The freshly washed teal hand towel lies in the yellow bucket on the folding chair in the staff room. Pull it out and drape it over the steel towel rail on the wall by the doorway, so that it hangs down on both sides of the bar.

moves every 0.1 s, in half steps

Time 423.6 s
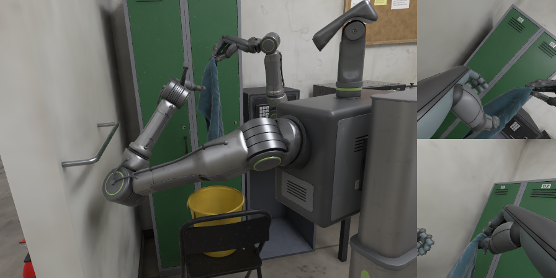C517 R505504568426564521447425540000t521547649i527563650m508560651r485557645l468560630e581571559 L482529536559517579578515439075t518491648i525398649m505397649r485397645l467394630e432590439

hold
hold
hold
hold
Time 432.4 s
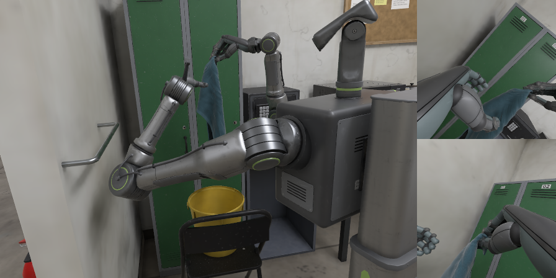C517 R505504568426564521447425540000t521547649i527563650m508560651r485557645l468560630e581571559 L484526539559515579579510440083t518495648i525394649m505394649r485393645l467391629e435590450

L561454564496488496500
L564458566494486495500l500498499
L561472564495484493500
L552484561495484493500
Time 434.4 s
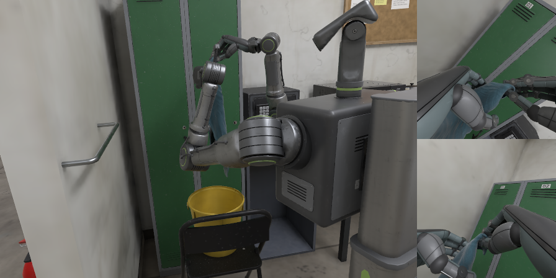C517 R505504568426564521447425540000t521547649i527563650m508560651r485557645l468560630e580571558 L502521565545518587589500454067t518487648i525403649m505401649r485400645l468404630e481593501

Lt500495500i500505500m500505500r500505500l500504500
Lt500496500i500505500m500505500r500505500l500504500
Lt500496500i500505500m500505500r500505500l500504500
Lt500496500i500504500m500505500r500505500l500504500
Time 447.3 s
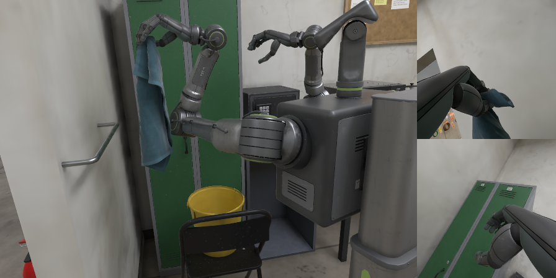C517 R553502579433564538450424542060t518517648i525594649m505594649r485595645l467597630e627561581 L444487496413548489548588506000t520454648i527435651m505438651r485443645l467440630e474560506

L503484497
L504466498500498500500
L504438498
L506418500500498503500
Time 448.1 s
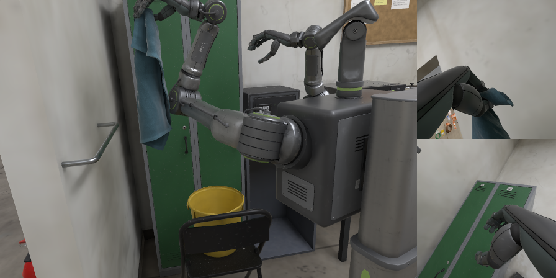C517 R553502579433564538451424542060t518517648i525594649m505594649r485595645l467597630e627561581 L445464497413547488547588507000t520454648i527435651m505438651r485443645l467440630e475537506

L433410485500496503500
L380442477500490503500
L337476471499488501500
L317500466497486500500
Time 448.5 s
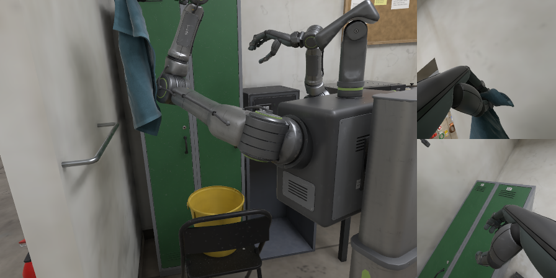C517 R553502579433564538451424542060t518517648i525594649m505594649r485595645l467597630e627561581 L429451494413547484546588509000t520454648i527435651m505438651r485443645l467440630e463527496

L317520466496486502500
L332540468496488502500
L384592478499488501500
L443646488500488500500
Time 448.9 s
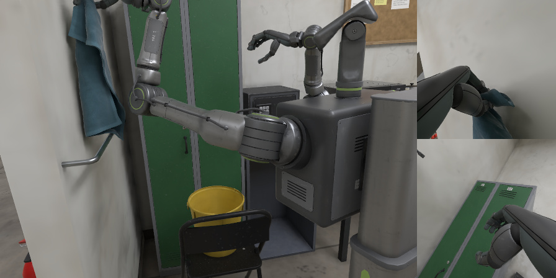C517 R552502578433564538450424542060t518517648i525594649m505594649r485595645l467597630e627561581 L399458488415547476546588511000t520454648i527435651m505438651r485443645l467440630e446535480

L484686499501488499500
L500692503500490497500
L503674500
L504652496500498497500
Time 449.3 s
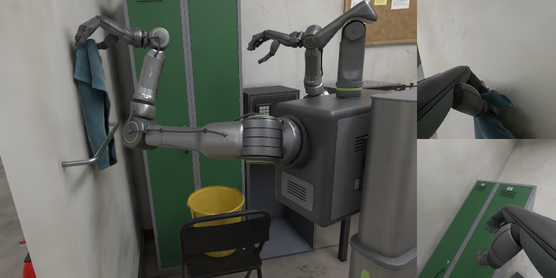C517 R552502579434564538450424542060t518517648i525594649m505594649r485595645l467597630e627560581 L397486488417548472546588514000t520454648i527435651m505438651r485443645l467440630e440563473

L505634494500504497500
L505626494500506497500
L506612497500510497500
R503500500 L504596498499510499500
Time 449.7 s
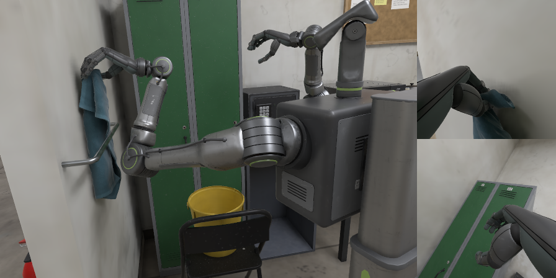C517 R552502578433564538450424542060t518517648i525594649m505594649r485595645l467597630e627560581 L397513488416548474547588512000t520454648i527435651m505438651r485443645l467440630e439582464

L503572497500510500500
L504552496500510500500
L504528496
hold
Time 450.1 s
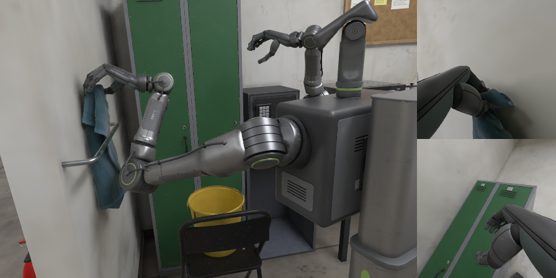C517 R552502578434564538450424542060t518517648i525594649m505594649r485595645l467597630e626561581 L397524488415548479547588509000t520454648i527435651m505438651r485443645l467440630e439591457

hold
hold
hold
hold
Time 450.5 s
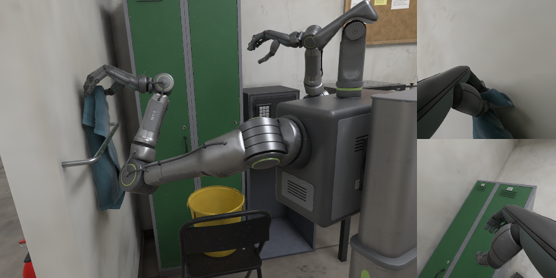C517 R552502579434564538450424542060t518517648i525594649m505594649r485595645l467597630e626561581 L397524488415548480547588509000t520454648i527435651m505438651r485443645l467440630e439591457

L504496498
L506496500
hold
hold
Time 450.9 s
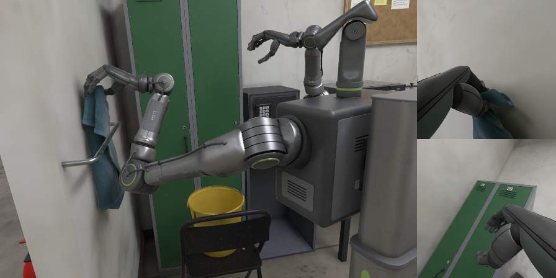C517 R552502578434564538450424542060t518517648i525594649m505594649r485595645l467597630e626561581 L397524488415548480547588509000t520454648i527435651m505438651r485443645l467440630e439591457

hold
hold
hold
hold
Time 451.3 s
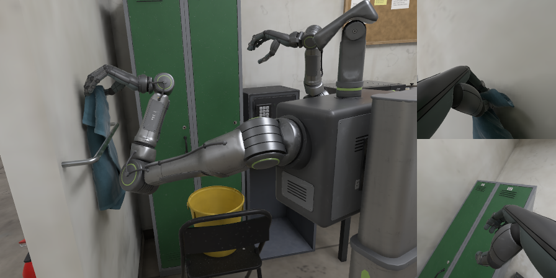C517 R552502578434564538450424542060t518517648i525594649m505594649r485595645l467597630e626561581 L397524488415548480547588509000t520454648i527435651m505438651r485443645l467440630e439591457

hold
L511512499500500503500
L523528502
L537554504500502503500
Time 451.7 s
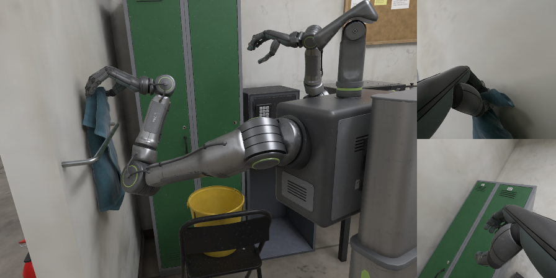C517 R552502578434564538450424542060t518517648i525594649m505594649r485595645l467597630e626561581 L399526488414547480547588509000t520454648i527435651m505438651r485443645l467440630e440594457

L548570506
L564584507501504501500
L578588509503506500500
L591588513506508497500
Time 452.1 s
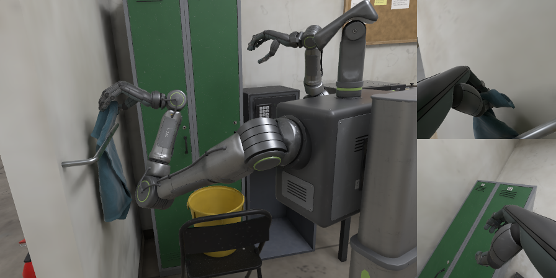C517 R552502578434564538450424542060t518517648i525594649m505594649r485595645l467597630e626561581 L408540490413547482546588508000t520454648i527435651m505438651r485443645l467440630e451610460

L597588513505510494500
L587596512504510493500
L571606508502508491500
L540612504500506492500
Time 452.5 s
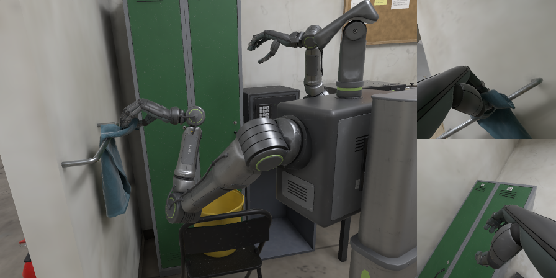C517 R553502579434564538450424542060t518517648i525594649m505594649r485595645l467597630e626561581 L422554492414549488549587508000t520454648i527435651m505438651r485443645l467440630e473629465

L514608499497504492500
L493596496
L486584495496500496500
L486566495
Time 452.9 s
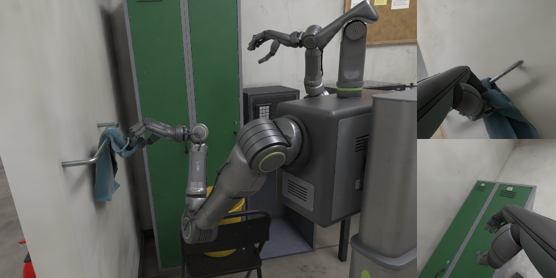C517 R553502578433564538450424542060t518517648i525594649m505594649r485595645l467597630e626561581 L424575493416553489552585506000t520454648i527435651m505438651r485443645l467440630e484642456

L490548496499502501500
L496526496
L499512499500502500500
hold
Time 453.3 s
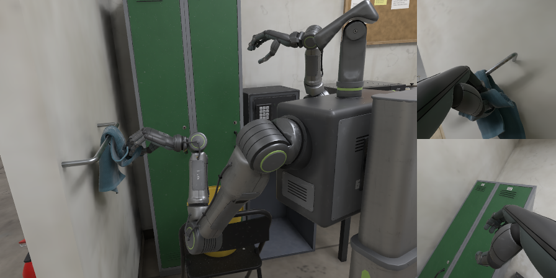C517 R553502579433564538450424542060t518517648i525594649m505594649r485595645l467597630e626561581 L423581492415552490552585504000t520454648i527435651m505438651r485443645l467440630e486646450

hold
hold
hold
hold
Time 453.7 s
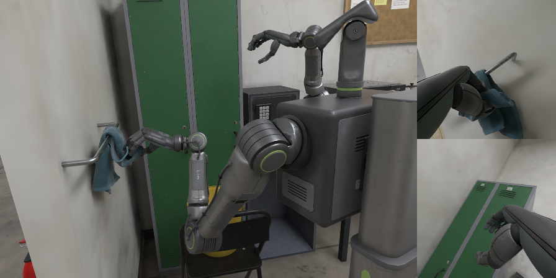C517 R553502579433564538450424542060t518517648i525594649m505594649r485595645l467597630e626561581 L422581493416553490553585504000t520454648i527435651m505438651r485443645l467440630e486645450

hold
L500498497
hold
hold
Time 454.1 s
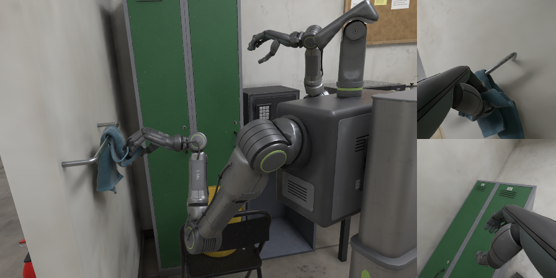C517 R553502579433564538450424542060t518517648i525594649m505594649r485595645l467597630e626561581 L422581492416553490553585504000t520454648i527435651m505438651r485443645l467440630e486645450

hold
hold
hold
hold
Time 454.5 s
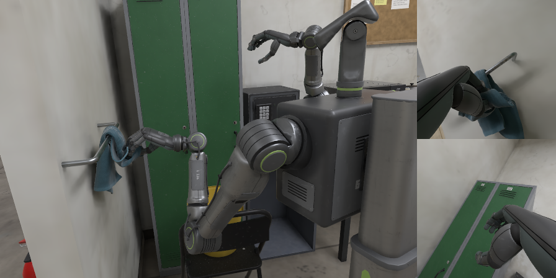C517 R553502579433564538450424542060t518517648i525594649m505594649r485595645l467597630e626561581 L422581492416553490553585504000t520454648i527435651m505438651r485443645l467440630e486645450

hold
hold
hold
hold
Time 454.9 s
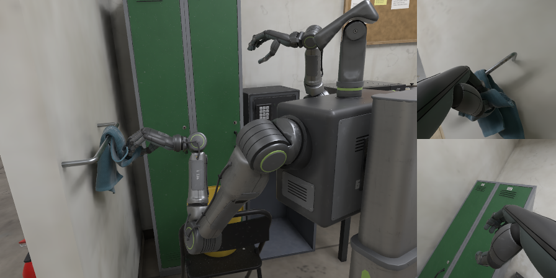C517 R553502579433564538450424542060t518517648i525594649m505594649r485595645l467597630e626561581 L422581492416553490553585504000t520454648i527435651m505438651r485443645l467440630e486645450

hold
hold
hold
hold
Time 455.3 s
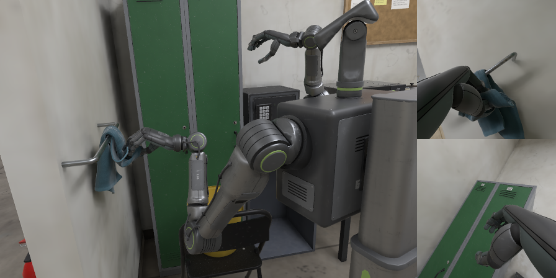C517 R553502579433564538450424542060t518517648i525594649m505594649r485595645l467597630e626561581 L422581492416553490553585504000t520454648i527435651m505438651r485443645l467440630e486645450

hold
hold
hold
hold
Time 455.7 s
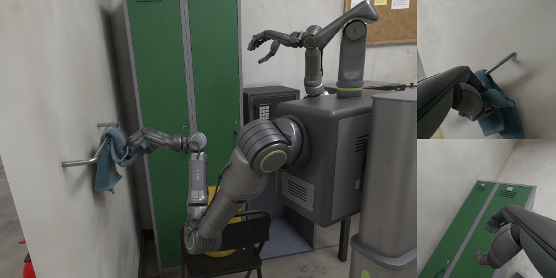C517 R553502579433564538450424542060t518517648i525594649m505594649r485595645l467597630e626561581 L422581492416553490553585504000t520454648i527435651m505438651r485443645l467440630e486645450

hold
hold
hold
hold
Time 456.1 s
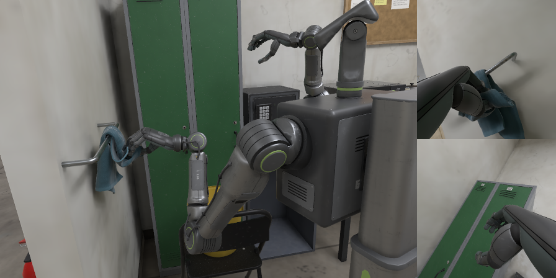C517 R553502579433564538450424542060t518517648i525594649m505594649r485595645l467597630e626561581 L422581492416553490553585504000t520454648i527435651m505438651r485443645l467440630e486645450

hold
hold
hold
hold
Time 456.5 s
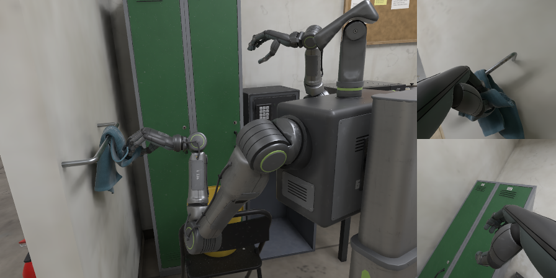C517 R553502579433564538450424542060t518517648i525594649m505594649r485595645l467597630e626561581 L422581492416553490553585504000t520454648i527435651m505438651r485443645l467440630e486645450

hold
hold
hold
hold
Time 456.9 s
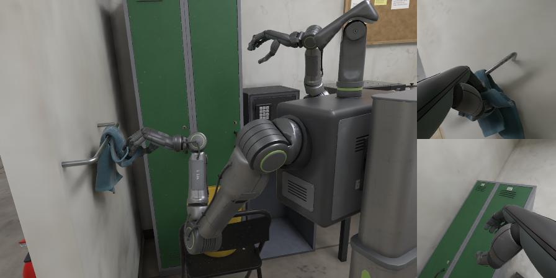C517 R553502579433564538450424542060t518517648i525594649m505594649r485595645l467597630e626561581 L422581492416553490553585504000t520454648i527435651m505438651r485443645l467440630e486645450

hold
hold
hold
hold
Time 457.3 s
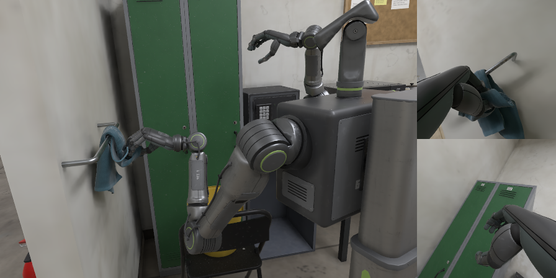C517 R553502579433564538450424542060t518517648i525594649m505594649r485595645l467597630e626561581 L422581492416553490553585504000t520454648i527435651m505438651r485443645l467440630e486645450

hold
Lt502465483i496524490m501512493r500499500
Lt501479491i497513495m500503496r499492500l499493500
Lt498501498i498495498m500488500r499480502l499483501
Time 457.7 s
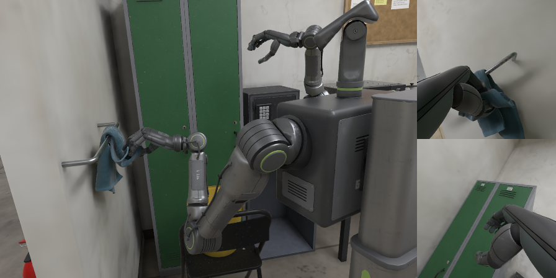C517 R553502579433564538450424542060t518517648i525594649m505594649r485595645l467597630e626561581 L422581492416553490553585504000t520454648i527435651m505437650r485441645l467439630e486645450

Lt498514500i498487499m500488500r500479500l500480500
Lt498516500i499484499m500486498r501484499l501489499
Lt499516501i500487499m500490499l501492499
Lt499508500i500496499m500494499r500498500
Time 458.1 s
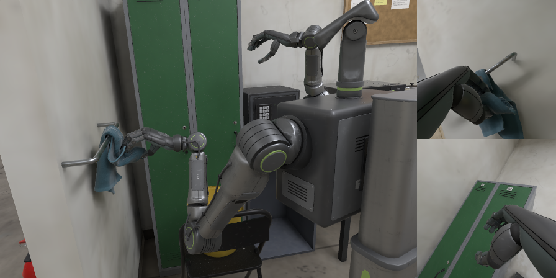C517 R553502579433564538450424542060t518517648i525594649m505594649r485595645l467597630e626561581 L422581492416553490553585504029t518468648i525420649m505422649r485420644l467421630e486645450

Lm500498501
L506498500t500502500i500499500m500498500r500498500l500497500
L516498506501502499500t500506500i500495500m500495500r500495500l500494500
L532496516503504497500t500510500i500492500m500492500r500491500l500491500
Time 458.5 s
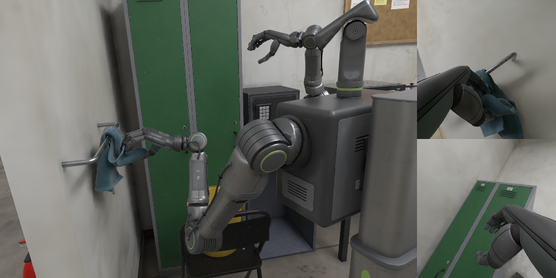C517 R552502579433564538450424542060t518517648i525594649m505594649r485595645l467597630e626561581 L423582493416553490553585504037t517472648i525418649m505418649r485418645l467415630e487646451

L554492527504508496500t501514500i500490500m500490500r500490500l501490500
L571490535504512493500t501516500i500489500m500489500r500489500l501491500
L584490542504514490500t500510500i500489500m500489500r500489500l500489500
L587490544505516488500t500503500r500492500l500492500
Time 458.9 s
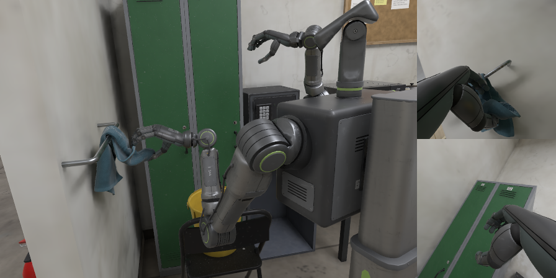C517 R553502579434564538450424542060t518517648i525594649m505594649r485595645l467597630e626561581 L434581499418556496556583503067t518489648i525404649m505404649r485404645l467402630e502646461

L586490546504516487500m500496500
L578490542504516487500
L562494533504512490500
L545494522504510493500
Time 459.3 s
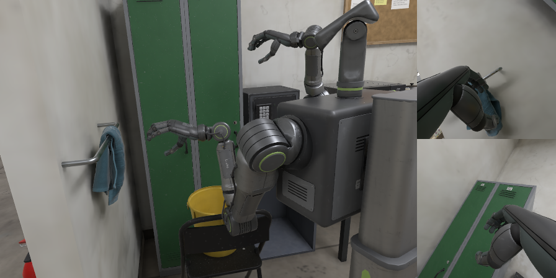C517 R553502579433564538450424542060t518517648i525594649m505594649r485595645l467597630e626561581 L448580507422562505562578499070t518489648i525401649m505401649r485400645l467397630e522644472

L523496510503506494500
L509498502
hold
hold
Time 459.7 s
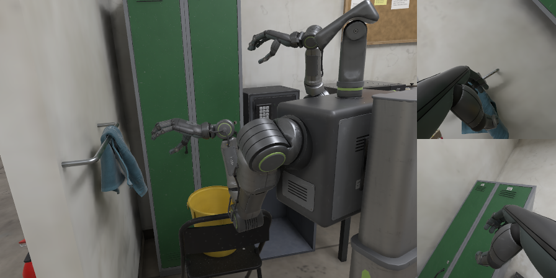C517 R553502579433564538450424542060t518517648i525594649m505594649r485595645l467597630e626561581 L451579509424564508564577498070t518489648i525401649m505401649r485400645l467397630e526643474

hold
hold
hold
hold
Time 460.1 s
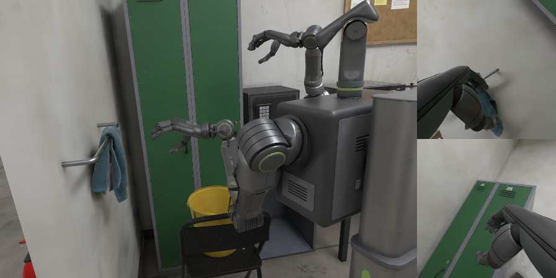C517 R553502579433564538451424542060t518517648i525594649m505594649r485595645l467597630e626561581 L451579509424564508564577498070t518489648i525401649m505401649r485400645l467397630e526643474

hold
hold
hold
hold
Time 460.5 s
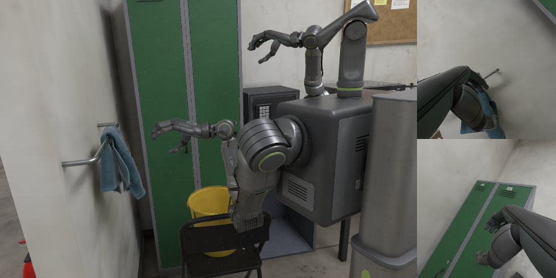C517 R553502579433564538451424542060t518517648i525594649m505594649r485595645l467597630e626561581 L451579509424564508564577498070t518489648i525401649m505401649r485400645l467397630e526643474

hold
hold
hold
hold
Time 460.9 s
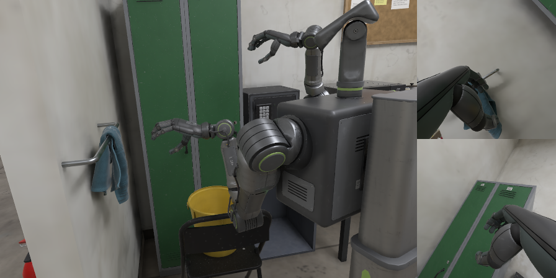C517 R553502579433564538451424542060t518517648i525594649m505594649r485595645l467597630e626561581 L451579509424564508564577498070t518489648i525401649m505401649r485400645l467397630e526643474

hold
hold
hold
hold
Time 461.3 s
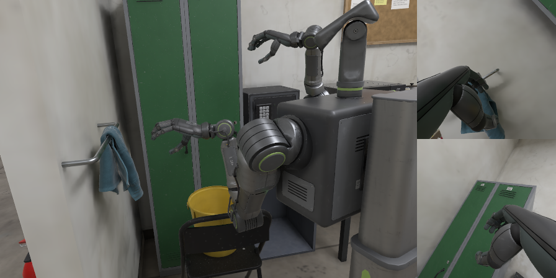C517 R553502579433564538451424542060t518517648i525594649m505594649r485595645l467597630e626561581 L451579509424564508564577498070t518489648i525401649m505401649r485400645l467397630e526643474

hold
hold
hold
hold
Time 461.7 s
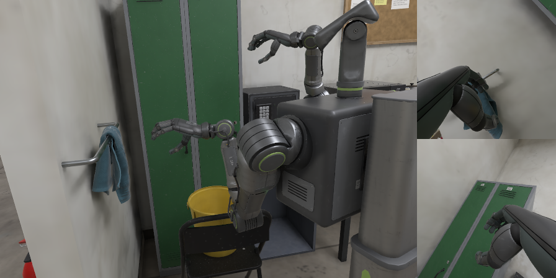C517 R553502579433564538451424542060t518517648i525594649m505594649r485595645l467597630e626561581 L451579509424564508564577498070t518489648i525401649m505401649r485400645l467397630e526643474

hold
hold
hold
hold
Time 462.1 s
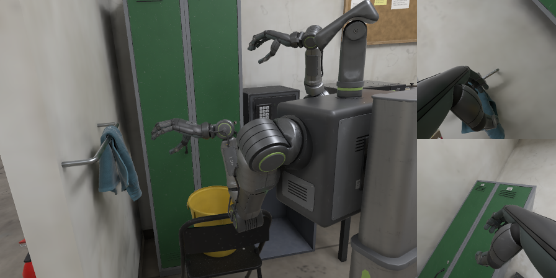C517 R553502579433564538451424542060t518517648i525594649m505594649r485595645l467597630e626561581 L451579509424564508564577498070t518489648i525401649m505401649r485400645l467397630e526643474

hold
hold
hold
hold
